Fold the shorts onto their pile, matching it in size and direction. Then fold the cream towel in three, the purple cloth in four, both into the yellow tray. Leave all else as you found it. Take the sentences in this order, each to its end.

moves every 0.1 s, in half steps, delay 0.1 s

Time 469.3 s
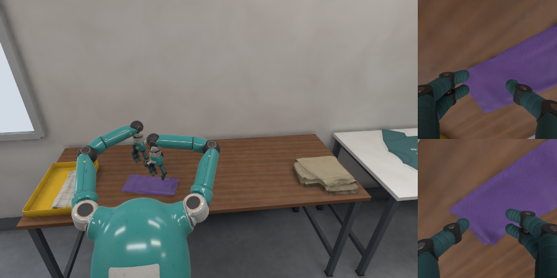C531 R426739544501600503420499559050t500466646i512533647m488533647e500688536 L397739577498600496580499440050t500534645i512467646m488467647e346690525

R460512496507472498500 L539512487496472504500e534494507
R460514496507472498500 L539514487495472506500
R460516496506472500500 L536516487494472503500
R463518496506470500500 L533518487494472503500
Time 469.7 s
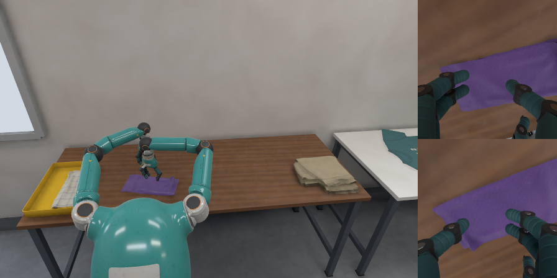C531 R417742544501600509409498541050t500466646i512533647m488533647e492689538 L405741574496600492591501459050t500534645i512467646m488467647e354689527

R467520497508470500500e476502502 L529522489494470503500
R476522497508472500500 L525522490494472503500
R483522498507472498500 L518524492494472503500
R489526498504474498500 L511526497496474504500
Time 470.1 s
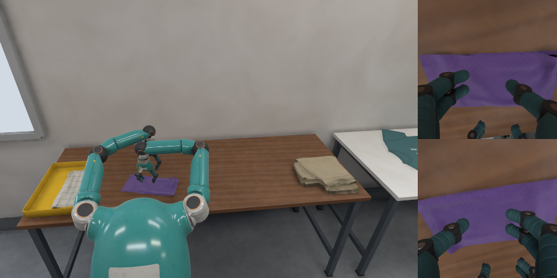C531 R410746543499599514402497519050t500466646i512533647m488533647e486691539 L411746572495599487598502480050t500534645i512467646m488467647e359691528

R494534500503484500500 L504534498497484503500
R499544501 L501542499500496500500
R500554500497500500500 L500554500503500500500
R500556500 L500554500
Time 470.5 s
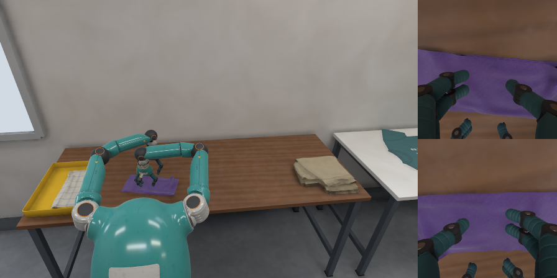C531 R409754543498599515400497510050t500466646i512533647m488533647e485695540 L412754571495599485599503489050t500534645i512467646m488467647e360695530

R500536500 L500536500
R501512499 L500512500
hold
R500500500
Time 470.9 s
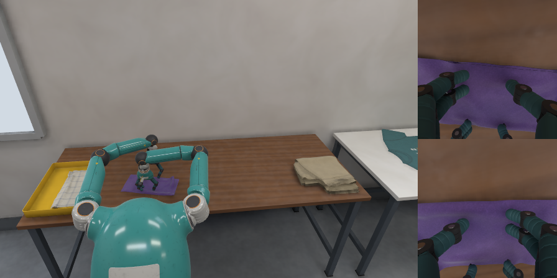C531 R409761543498599514401497510050t500466646i512533647m488533647e485699541 L412761571495599486599504489050t500534645i512467646m488467647e359698530

hold
R500504500 L500504500
R501506501 L500508500501500499500
R501508501 L500510500
R499508501 L499508501
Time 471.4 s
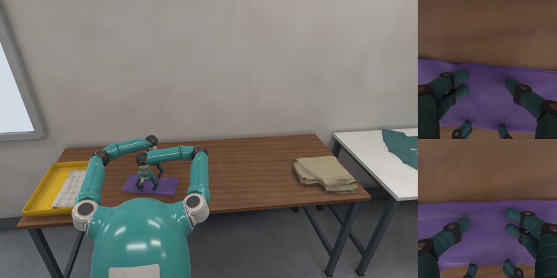C531 R410762543498599514401497510050t500466646i512533647m488533647e485700541 L412762571496599487599503489050t500534645i512467646m488467647e358699530

R500506500 L501504501
hold
hold
hold
hold
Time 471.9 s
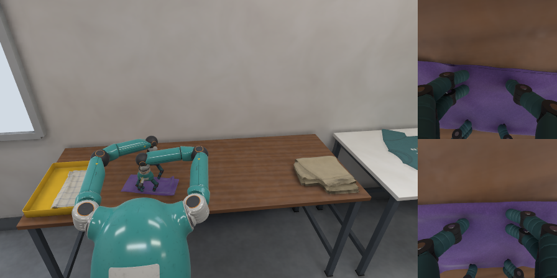C531 R410763543498599514401497510050t500466646i512533647m488533647e485701541 L412762572496599487599503489050t500534645i512467646m488467647e358699531

R500502500 L500502500
R499504501 L499506499
L499508499
R500502500 L500506500
R500504500 L500508500
hold
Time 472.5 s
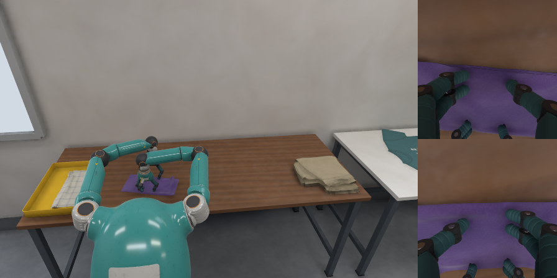C531 R409763543498599514401497510050t500466646i512533647m488533647e485701541 L412763571496599487599503489050t500534645i512467646m488467647e358700531

R500504500499500501500
Li500499501
Ri500501500
Lt500500501
Rt500504500i500496500m500496500 Lt500496501i500503501m500504500
Rt500505500i500495500m500495500 Lt500495500i500505500m500505500
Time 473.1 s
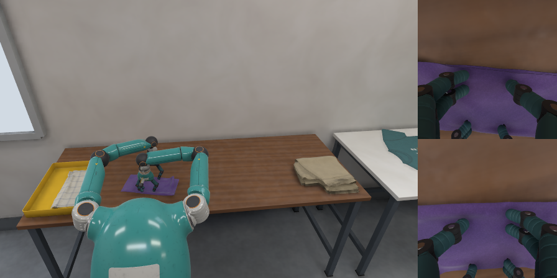C531 R409763543498599514401496510050t500466645i512533647m488533647e486701542 L412763571496599487599503489050t500534645i512467646m488467647e358700531

R499506501i500495500m500495500 Lt500495500m500505500
Rt500505500i500495500m500495500 Lt500494500i500505500m500505500
Rt500505500i500495500m500495500 Lt500495500i500505500m500505500
R501504501t500505500i500495500m500495500 Lt500495500i500505500m500505500
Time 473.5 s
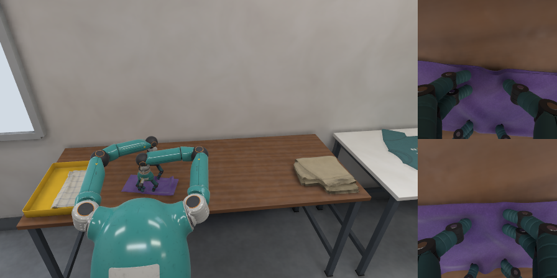C531 R409763543498599514401497510041t500470645i512528647m488527647e485701542 L412763571496599487599503489041t500529646i512470646m488472647e358700531

Rt500505500i500495500m500495500 Lt500495500i500505500m500505500
R500506500t500505500i500495500m500495500 Lt500495500i500505500m500505500
Rt500505500i500495500m500495500 Lt500495500i500505500m500505500
Rt500505500i500495500m500495500 L499506499t500495500i500504500m500505500
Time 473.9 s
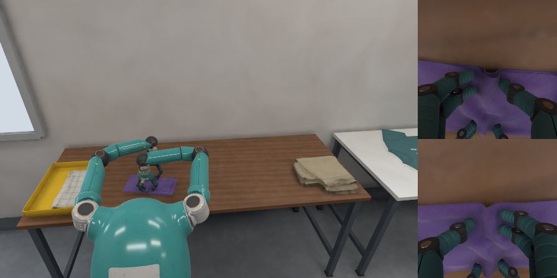C531 R409763543498599514401496510030t500476645i512524647m488522647e486701542 L412763571496599487599503490030t500524646i512475646m488478647e358700531

Rt500505500i500495500m500495500 Lt500495500i500504500m500505500
Rt500505500i500495500m500495500 L500508500t500495500i500504500m500505500
Rt500505500i500495500m500495500 Lt500495500i500504501m500505500
Rt500505500i500495500m500495500 Lt500495500i500504501m500505500
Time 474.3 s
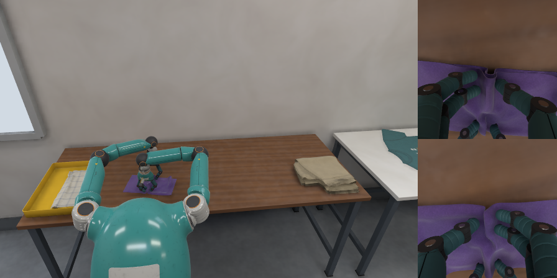C531 R409763543497599514401496510019t500481645i512519646m488516647e486701542 L412763571496599487599503490020t500518646i512479646m488484647e358700531

Rt500505500m500495500 Lt500495500i500504500m500505500
Rt500505500i500496500m500494500 Lt500495500i500505500m500506500
Rt500505500i500496500m500494500 L500508500t500495500i500505500m500506500
Rt500505500i500496500m500494499 Lt500495500m500506500
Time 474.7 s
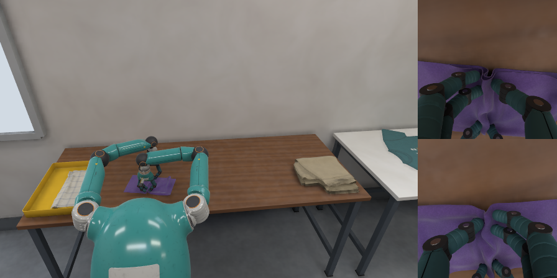C531 R409763543497599514401496510009t500487645i512514646m488511647e486701542 L412763571496599487599503490010t500513646i512483646m488489647e358700531

Rt500505500i500496500m500494499 Lt500494500i500504501m500507500
R501506501t500505500i500496501m500494500 Lt500494499i500504500m500507499
Rt500506500i500496501 Lt500498499i500504500m500508498
Rt500500499i500495500m500494499 Li500505500m500505498
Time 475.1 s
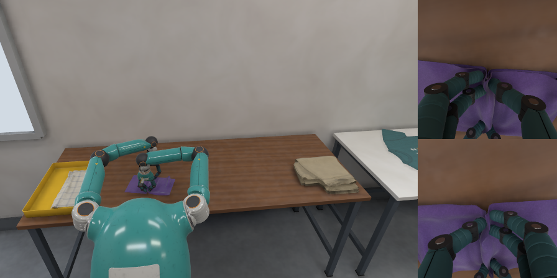C531 R409763543497599514401496510001t500491646i512511646m488506647e486701542 L412763571496599487599503489003t500509647i512487646m488492649e358700531

Rt500500499i500494500m500496499 Lm500504498
R501506501i500494500 L500506500i500504500
Ri500497500 Li500504500
Rt500512495i500493497m500489495 L501508501i500505500
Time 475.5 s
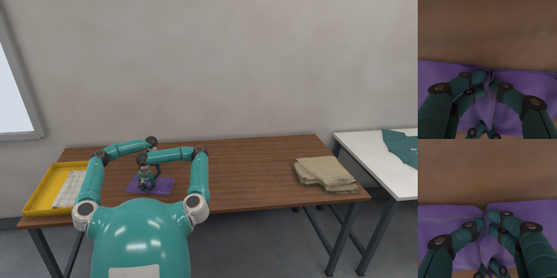C531 R409763544497599514401496510000t500489646i512506647m488505648e486701542 L412763571496599487599503490001t500511646i512491646m488494648e358700531

Rt500521489i500486493m500482491 Li500499500
Rt500528484i500481489m500477487 Lt500488495i500507497m500511495
Rm500477487 Lt500479489i500514493m500518491
R501506499 Lt500472483i500520490m500523487
Lt500473484i500519491
hold
R500508500 Lt500474485
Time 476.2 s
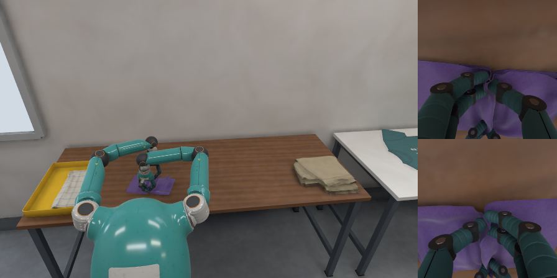C531 R409763544497599514401496510000t500491645i512504646m488503647e486701542 L412763571496599487599503489000t500509645i512493645m488495647e358700531

R500508500500500500500 L500508500
R503506500 L500508500500500503500
hold
hold
R500506500499500501500
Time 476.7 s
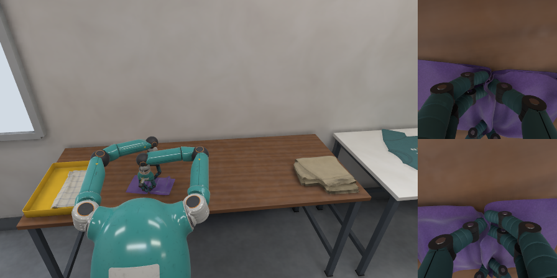C531 R409763544497599514401496510000t500491645i512504646m488503647e486701542 L412763571495599487599504489000t500509645i512493645m488495647e358700531

hold
R501508499501498501500 L499508501500500503500
R500506500501498501500
R500506500499500501500 L499508501500500503500
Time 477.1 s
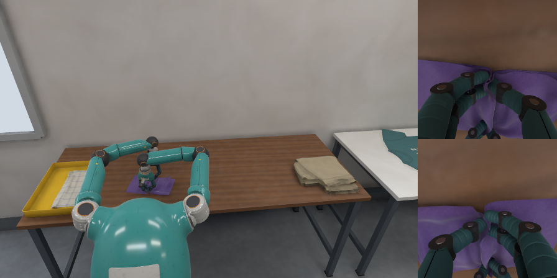C531 R409763544496599515401494509000t500491645i512504646m488503647e487701542 L412763571494599487599505489000t500509645i512494645m488495647e359699531

R500506500499500501500
R501506499500500503500 L499508501500500503500
L499508501499502504500
R501506501499500501500 L499508501499502504500
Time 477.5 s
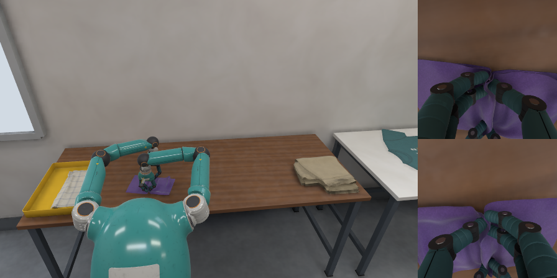C531 R409763544494599515401493509000t500491645i512504646m488503647e488702542 L412763571493599488599506489000t500509645i512493645m488495647e359699531

R500506500497500503500 L499508501500500503500
R500506500 L499508501500500503500
hold
R500506500500498500500
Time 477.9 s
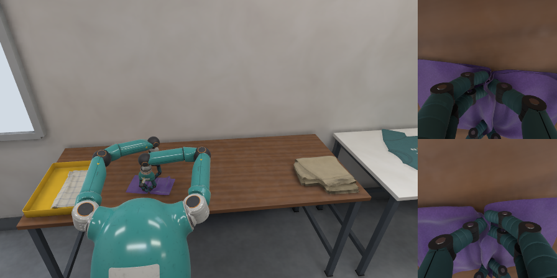C531 R409763544493599515401491509000t500491645i512504646m488503647e489702542 L413763571491599487599508488000t500508645i512493645m488495647e361699531

hold
R500506500500500500500
hold
hold
R500490500 L499492501
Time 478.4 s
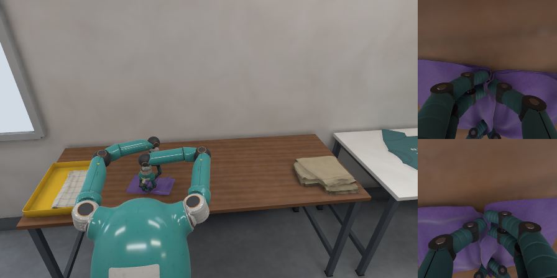C531 R409763544492599515401491509000t500491645i512504646m488503647e489702542 L413763571491599487599508488000t500509645i512493645m488495647e361699531

R500474500500500497500 L499474501499498499500
R499464499 L499464501
R498462496500500497500 L499460499499500499500
R501462499501500496500 L500460500497500497500
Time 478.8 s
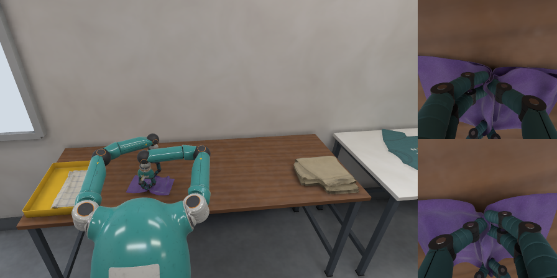C531 R409757543494599515401492509000t500492645i512504646m488503647e488699541 L412758571492599487599507489000t500508645i512494646m488495647e361697530

R500462500501500496500 L500462503
R500462500 L499462501499498499500
R500460500500502497500 L500460500499498499500
R500460500501502496500 L500460503497500497500
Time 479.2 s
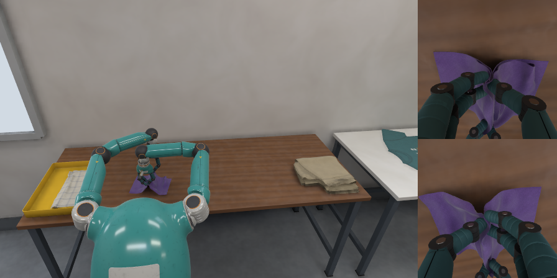C531 R410749544497599516401495509000t500492645i512504646m488503647e487695540 L412749572493599485599505490000t500508645i512494646m488495647e361694529

R499462501 L500462503
R499462501500500497500e493472490 L500462503499500499500
R500462503500500497500 L500462503500498497500
R499460501500500497500 L499462501498498496500
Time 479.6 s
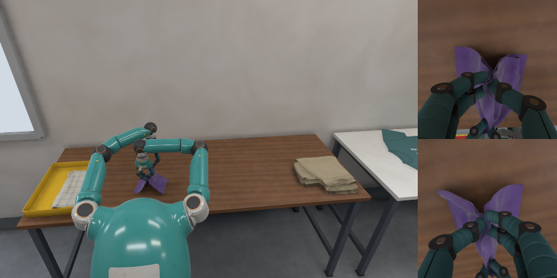C531 R410740544499599516401498510000t500492645i512504646m488503647e485690538 L412740572495599484599503490000t500508645i512494646m488495647e363691529

R499462501501500496500 L499462501
R500462503 L500462503499500499500
R500462503501500499500 L499462504499500499500
R500462503501496499500 L499462504500496497500
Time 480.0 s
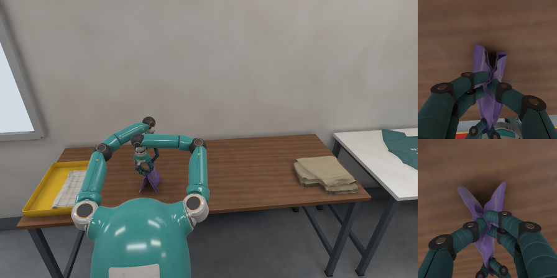C531 R409732544501599517400500510000t500492645i512504646m488503647e483685537 L412732573497598483600501490000t500508645i512494646m488495647e365688528

R500462503501492499500 L499462504501492499500
R503462503500492500500 L497462503500492500500
R504462504500492500500 L494462503500492500500
R504462504500490500500 L493462505500490500500
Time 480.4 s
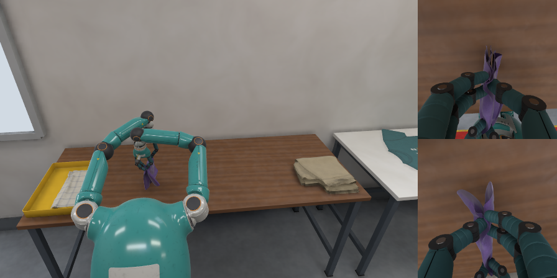C531 R410723545501599517400500505000t500492645i512504646m488503647e483682535 L412723574499598483600500495000t500508645i512494646m488495647e368685526

R506466503500492500500 L493466505500490500500
R504478501500496500500 L496478502
R501492501500498500500
hold
